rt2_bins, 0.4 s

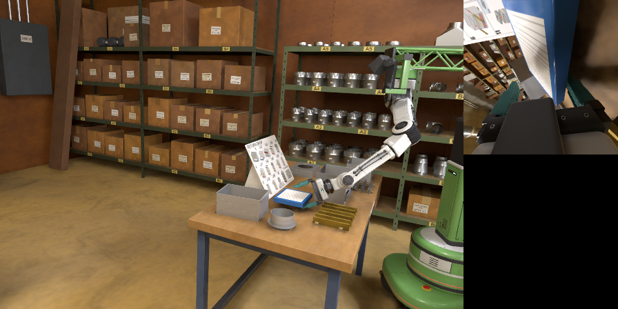R 822 363 63, 91 3 -42, -42 15 -89, 94. Base. Camera 959 1907 604, 12 -97 -22, -99 -14 4

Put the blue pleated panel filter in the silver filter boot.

0 124 129 132 123 115 128 123 128 128 128
